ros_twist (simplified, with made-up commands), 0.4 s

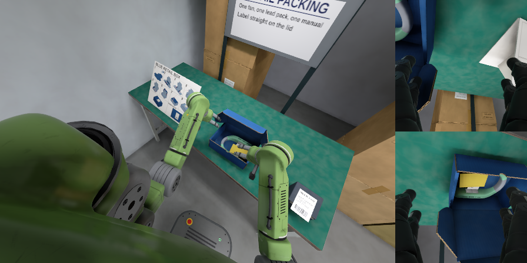R 468 -64 184, 44 8 -89, 0 100 8, 126, tips 18 -74 147, 18 74 147, -18 71 148, -18 -74 147. L 600 225 158, 47 1 -88, -5 100 -2, 126, tips 19 74 146, 18 -74 146, -18 -72 148, -18 74 146. Base. Camera 98 33 788, 52 26 -81, 44 -90 0

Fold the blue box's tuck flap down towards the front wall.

right_twist: {linear: {x: 0.000, y: 0.000, z: 0.000}, angular: {x: 0.00, y: 0.00, z: 0.00}}
right_gripper: {position: 0.126}
right_thumb: {thumb_x: 0.000, thumb_y: 0.000, thumb_z: 0.000}
right_index: {index_x: 0.000, index_y: 0.000, index_z: 0.000}
right_middle: {middle_x: 0.000, middle_y: 0.000, middle_z: 0.000}
right_ring: {ring_x: 0.000, ring_y: 0.000, ring_z: 0.000}
left_twist: {linear: {x: 0.095, y: -0.101, z: 0.022}, angular: {x: -0.13, y: 0.67, z: -0.15}}
left_gripper: {position: 0.126}
left_thumb: {thumb_x: 0.000, thumb_y: 0.000, thumb_z: 0.000}
left_index: {index_x: 0.000, index_y: 0.000, index_z: 0.000}
left_middle: {middle_x: 0.000, middle_y: -0.011, middle_z: -0.005}
left_ring: {ring_x: 0.000, ring_y: 0.000, ring_z: 0.000}
cmd_vel: {linear: {x: 0.000, y: 0.000}, angular: {z: 0.000}}
